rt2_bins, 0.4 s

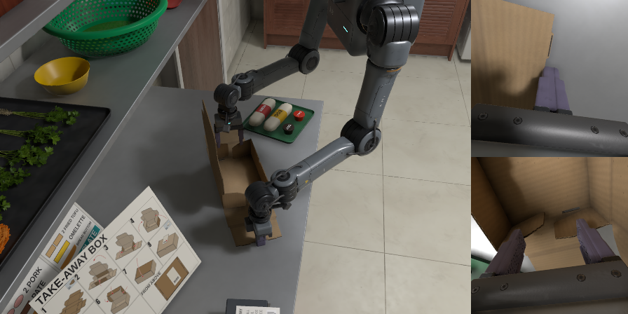R 455 -24 87, 1 0 -100, 100 -2 1, 74. L 422 392 13, 0 0 -100, -8 100 0, 0. Base. Camera 577 1242 1155, -8 -74 -67, -99 15 -5

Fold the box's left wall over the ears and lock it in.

0 128 128 128 128 128 128 54 128 125 143 129 128 128 254 128 128 128
